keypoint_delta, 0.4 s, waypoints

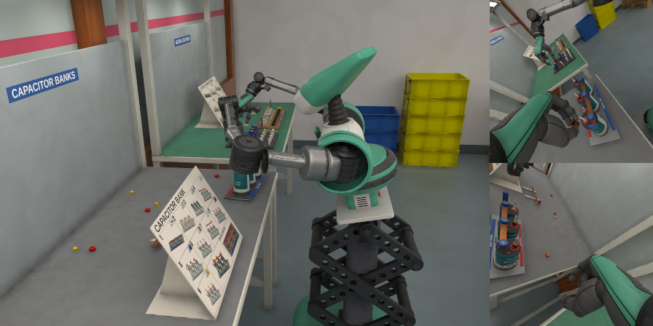R -26 561 2036, -1 100 1, -87 -1 -49, 16, tips 15 25 124, 15 69 125, 6 44 74, -10 40 66, -21 39 59. L -42 546 1637, 2 100 0, -8 0 -100, 5, tips 15 -37 124, 23 -59 125, 6 -56 125, -10 -43 56, -22 -42 51. Base. Camera 784, -1 36 93, 100 3 0

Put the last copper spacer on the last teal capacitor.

R500500500504500502496500498t500500500i500500500m500500500r500500499l500500500 L495542542497500507500500496t501492497i499507498m500502499r500501500l501500500 B500500500
